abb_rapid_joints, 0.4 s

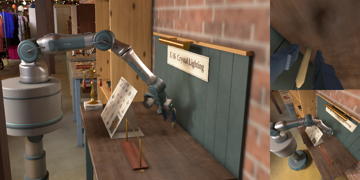R joints 33 76 62 -132 -38 79, 715 -315 75, 44 26 -86, -50 86 1, 36. Torso joints 414. Base. Camera -264 -1781 681, 45 86 -24, 89 -46 0
MoveAbsJ [33.4,76.0,61.6,-131.7,-38.2,78.6], vmax, fine, tool0;
g_MoveTo 36.4;
Set_torso [413.9];
Set_base [0.0,0.0,0.0];

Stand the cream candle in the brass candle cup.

MoveAbsJ [29.9,82.7,49.5,-135.9,-40.0,87.4], vmax, fine, tool0;
